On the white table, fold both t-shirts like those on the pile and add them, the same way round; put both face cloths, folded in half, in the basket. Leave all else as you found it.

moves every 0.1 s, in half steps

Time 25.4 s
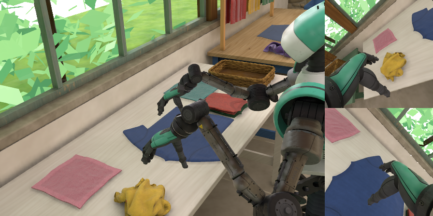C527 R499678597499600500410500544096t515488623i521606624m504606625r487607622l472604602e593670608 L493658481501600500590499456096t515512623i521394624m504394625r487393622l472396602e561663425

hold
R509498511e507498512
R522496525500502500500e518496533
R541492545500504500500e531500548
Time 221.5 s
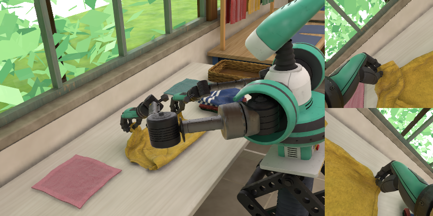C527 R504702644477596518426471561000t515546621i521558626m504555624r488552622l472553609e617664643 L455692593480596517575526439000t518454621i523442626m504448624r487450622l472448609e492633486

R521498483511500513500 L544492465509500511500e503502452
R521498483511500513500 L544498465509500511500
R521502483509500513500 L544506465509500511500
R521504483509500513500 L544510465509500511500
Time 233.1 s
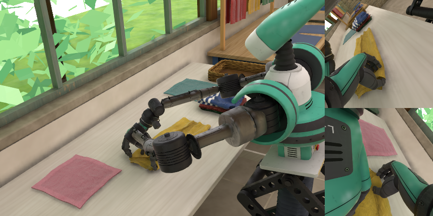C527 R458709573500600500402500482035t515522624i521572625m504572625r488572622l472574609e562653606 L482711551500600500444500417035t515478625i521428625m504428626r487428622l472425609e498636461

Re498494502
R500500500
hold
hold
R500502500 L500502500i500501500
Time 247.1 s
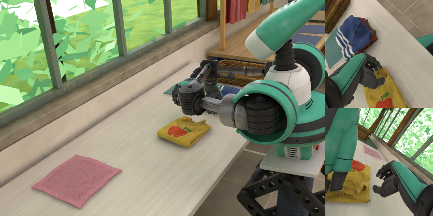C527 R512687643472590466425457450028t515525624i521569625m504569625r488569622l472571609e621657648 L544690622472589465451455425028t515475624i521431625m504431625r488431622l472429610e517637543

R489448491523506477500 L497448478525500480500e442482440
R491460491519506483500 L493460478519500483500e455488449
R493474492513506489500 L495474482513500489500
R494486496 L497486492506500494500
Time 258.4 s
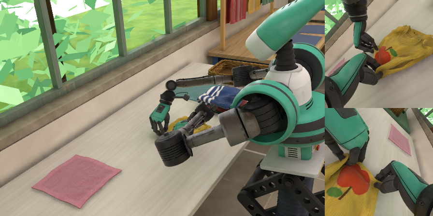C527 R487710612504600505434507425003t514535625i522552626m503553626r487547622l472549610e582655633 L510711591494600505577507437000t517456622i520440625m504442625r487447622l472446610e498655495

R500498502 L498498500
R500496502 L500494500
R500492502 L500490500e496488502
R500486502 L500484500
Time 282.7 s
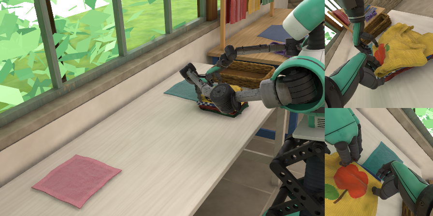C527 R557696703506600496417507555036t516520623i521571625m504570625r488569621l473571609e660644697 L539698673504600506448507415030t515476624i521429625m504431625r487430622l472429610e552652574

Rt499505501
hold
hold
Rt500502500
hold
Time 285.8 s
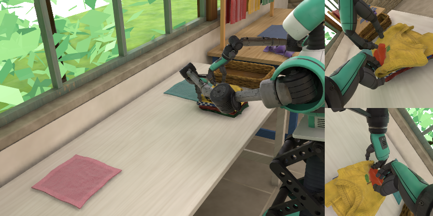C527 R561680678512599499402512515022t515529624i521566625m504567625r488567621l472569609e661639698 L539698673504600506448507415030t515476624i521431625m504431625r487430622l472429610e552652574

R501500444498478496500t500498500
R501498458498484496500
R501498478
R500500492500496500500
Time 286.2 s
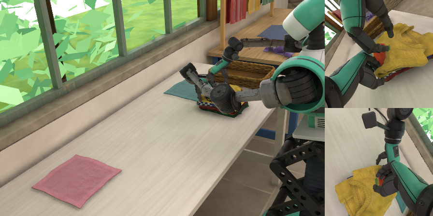C527 R561680669514599500401514503024t515528624i521566625m504567625r488567621l472569609e658640698 L539698673504600506448507415030t515476624i521431625m504431625r487430622l472429610e552652574

R500500500
R500500500500500500500
hold
hold
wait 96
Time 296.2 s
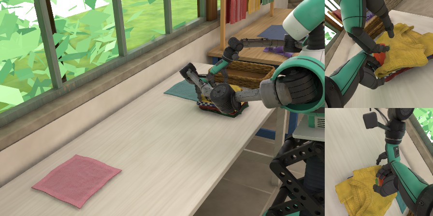C527 R561680669514599500401514503024t515527624i521566625m504567625r488567621l472569609e658640698 L539698673504600506448507415030t515476624i521431625m504431625r487430622l472429610e552652574

R500506498 L500502500
R498512498 L500506500
R498520496 L500508500
R498524496 L500506500
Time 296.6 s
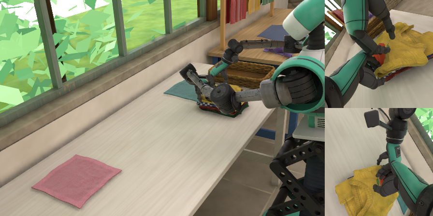C527 R560683669514599500401514503024t515527624i521566625m504567625r488567621l472569609e657641697 L539699673504600506448507415030t515476624i521431625m504431625r487430622l472429610e552652574

R498526496 L500506500
R500526496e500502500 L500506500
R502526496
R506524498
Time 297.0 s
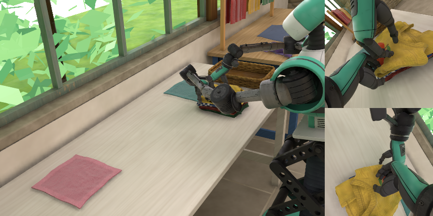C527 R561689668514599500401514503024t515527624i521566625m504567625r488567621l472569609e657642697 L539700673504600506448507415030t515476624i521431625m504431625r487430622l472429610e552653574

R512522499
R518518497
R522512495
R526510498
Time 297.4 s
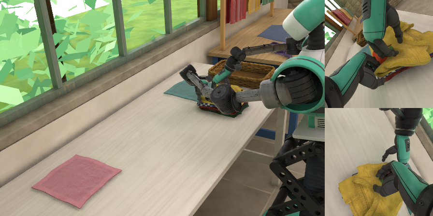C527 R564692668514599500401514503024t515528624i521567625m504567625r488567621l472569609e661643697 L539700673504600506448507415030t515476624i521431625m504431625r487430622l472429610e552653574

R526506498
R528506498
R528504498
R528504500
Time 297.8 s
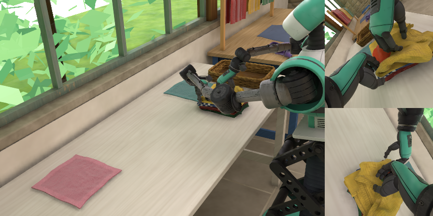C527 R570693667514599500401514503024t515528624i521567625m504567625r488567621l472569609e666643698 L539700673504600506448507415030t515476624i521431625m504431625r487430622l472429610e552653574

R522502499
R516502501
Li499500501
R502500500
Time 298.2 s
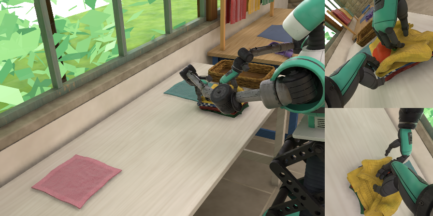C527 R572694667514599500401514503024t515528624i521567625m504567625r488567621l472569609e669642698 L539700673504600506448507415030t515476624i521431626m504431625r487430622l472429610e552653574

hold
hold
Ri500499500
Li500500499
hold
Ri500499500 Li501500499
hold
Ri500499500
Ri500499500
hold
Ri500500501
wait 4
Ri500500499
hold
hold
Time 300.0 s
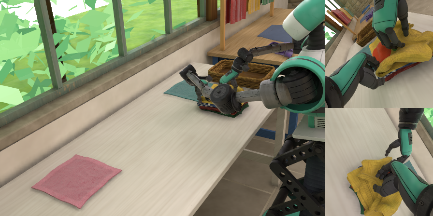C527 R572694667514599500401514503024t515528624i521566625m504567625r488567621l472569609e669642698 L539700673504600506448507415030t515476624i521431625m504431625r487430622l472429610e552653574

hold
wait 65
R504502502
R508504504
R512506505
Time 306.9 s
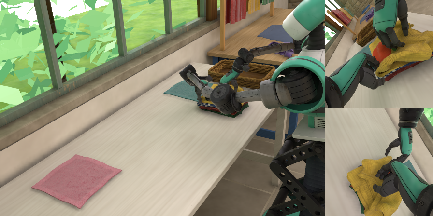C527 R573694668514599500401514503024t515528624i521566625m504567625r488567621l472569609e670642698 L539700673504600506448507415030t515476624i521431625m504431625r487430622l472429610e552653574

R516506507
R517504509
R515502511 Li499500501
R511502509
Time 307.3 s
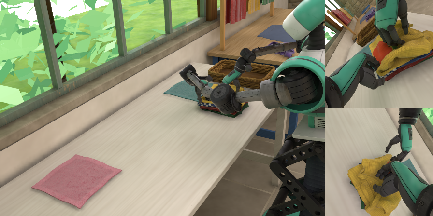C527 R576695670514599500401514503024t515528624i521567625m504567625r488567621l472569609e673642698 L539700673504600506448507415030t515476624i521431626m504431625r487430622l472429610e552653574

R510498507
R506484502
R504468502t500499500
R504452506500502500500
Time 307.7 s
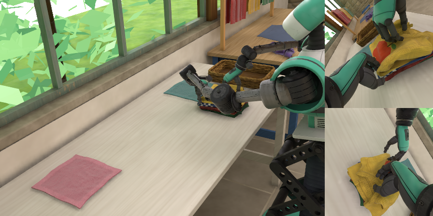C527 R577691670514599500401514503024t515527624i521566625m504567625r488567621l472569609e675640698 L539700673504600506448507415030t515476624i520431626m504431625r487430622l472429610e552653574

R503442512500504500500t500498500i500501500m500501500r500501500l500501500 L502500498
R505436522500506500500t500499500 Li501499499
R504438530500506500500t500499500i500502500r500502500l500502500
R506442538500506498500t500499500m500501500
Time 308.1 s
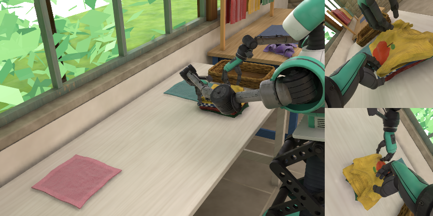C527 R578679675514599500401514507027t515526624i521568625m504568625r488569621l472570609e677637699 L539700672504600506448507415030t515476624i521431625m504431625r487430622l472429610e552653574

R507448543500506496500t500498500i500502500m500501500r500502500l500502500
R511454547498506496500i500501500m500501500
R513460549498504494500i500501500m500502500e510480501
R517464553498504494500i500501500m500501500l500501500
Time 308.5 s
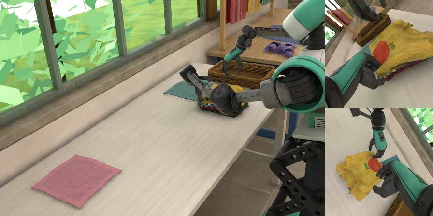C527 R581670685517599498402517510030t515524624i521569625m504570625r488570621l472572609e678633699 L539700673504600506448507415030t515476624i521430625m504431625r487430622l472429610e552653574

R519466555500504492500t500499500m500501500r500501500 Li500500501
R517476547 L500500500
R512484535500502496500
R505492518 Li500501500
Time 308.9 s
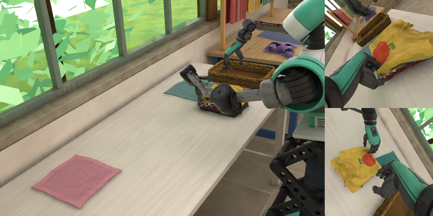C527 R584665694520598497403520512031t515524624i521570625m504570625r488571621l472572609e680631699 L539700673504600506448507415030t515476624i521431626m504431625r487430622l472429610e553653574

R501496508
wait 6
Li500499499
hold
hold
hold
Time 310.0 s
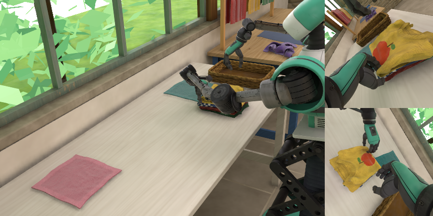C527 R584665694520598498403521512031t515524624i521570625m504570625r488571621l472572609e680631699 L539700673504600506448507415030t515476624i521430625m504431625r487430622l472429610e553653574

Li500500501
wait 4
L500498500l500499500
L498482500i500499500
L498464498t500501500i500498500m500499500r500499500l500498500
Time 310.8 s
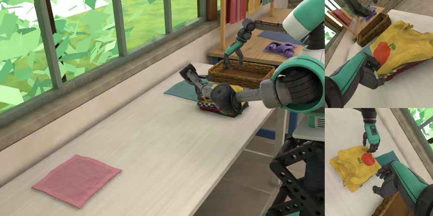C527 R584665694520598498403521512031t515524624i521570625m504570625r488571621l472572609e680631699 L539698673504600506448507415030t515476624i521430626m504431625r487430622l472428610e552652574

L498446498502500500500
L502440494504500498500t500502500m500498500r500498500l500498500e481482483
L519436487510500495500
L538440476513500491500t500502500i500499500m500498500r500498500l500498500
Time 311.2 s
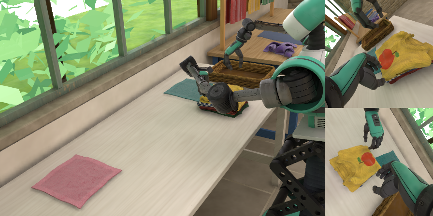C527 R584665694520598498403521512031t515524624i521570625m504570625r488571621l472572609e680631699 L541686671506599511448512415033t515478624i521429626m504429625r487428622l472426610e549650570

L552454469517502489500
L558468470517502489500t500502500i500498500m500498500r500498500l500498500
L562486476521500487500
L563496486523500485500t501502500i500498500m500498500r500498499l500498500
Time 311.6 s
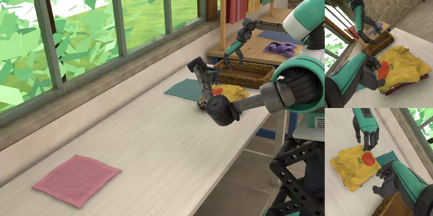C527 R584665694520598498403521512031t515524624i521570625m504570625r488571621l472572609e680631699 L553680666514596524450527418037t514479624i521427626m504427625r487426622l472424610e546657558

L553502493519500487500
L538502498515500489500r500499500
L520500499
hold
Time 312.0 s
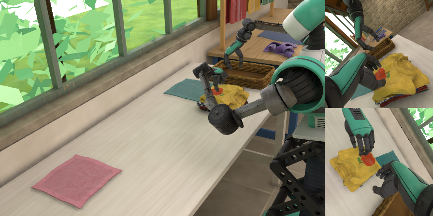C527 R584665694520598498403521512031t515524624i521570625m504570625r488571621l472572609e680631699 L560680666519593532452537421039t515480624i521426626m504425625r487425622l472423610e548664553

hold
hold
Lt504498500i500496500
Lt529484498i501477499m500487503r500495501
Lt548463485i503457491m500462501r499482501l497491498
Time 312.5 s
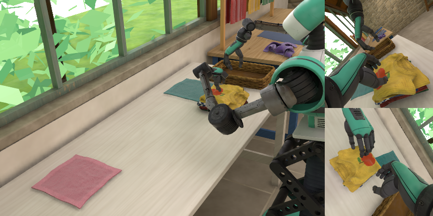C527 R584665694520598498403521512031t515524624i521570625m504570625r488571621l472572609e680631699 L560680666519593532452537421043t534472624i522411626m504417627r487422623l472423610e548664553

Lt547444468i505444477m500440490r497451491l493476493
Lt519437457i504458476m501443479r496447484l490464483
Lt492449462i502476482m501467482r497459481l492468481
Lt483472480i501490490l495481485
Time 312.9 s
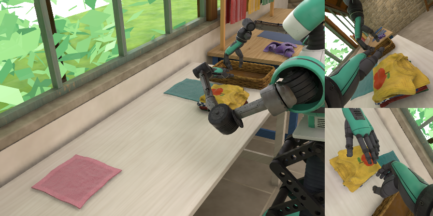C527 R584665694520598498403521512031t515524624i521570625m504570625r488571621l472572609e680631699 L560680666519593532452537421033t569407581i526361602m504356611r483367609l462387595e548664553

Lt489490494m500492492r499490491l498490490
Lt494497500r499493492
R502500502 L502506502502500500500m500495495
R503498508 L504514506504500498500t498499500m500497498
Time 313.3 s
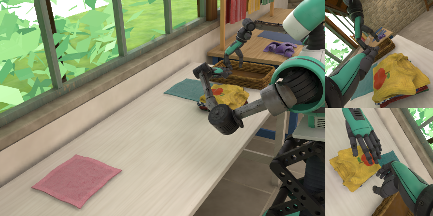C527 R584665694520598498403521512031t515524624i521570625m504570625r488571621l472572609e680631699 L560681667519593533452538421029t556397576i527357597m504348603r482356598l460377585e548664553

R507496516 L507526510506500496500t502500499
R508494525500502500500 L511536513508500495500t502500499
R510494527500502502500i500501500l500501500 L513544515510500493500m500499499e518526499
R510494529 L511546515512500493500m500498498
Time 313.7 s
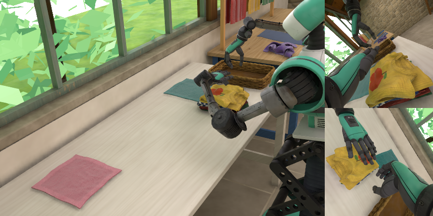C527 R586664699520598497403520513032t515523624i521571625m504570625r488571621l472573609e682631698 L562688670523589538453545424030t557397575i527357597m504346601r482355597l460377585e551669553

R510494529 L509546515512500493500
R508494529500502500500 L511546515510500493500t498499500
R508494529500502502500t500499500m500501500 L511546517508500495500
R510494529 L509546517506500496500
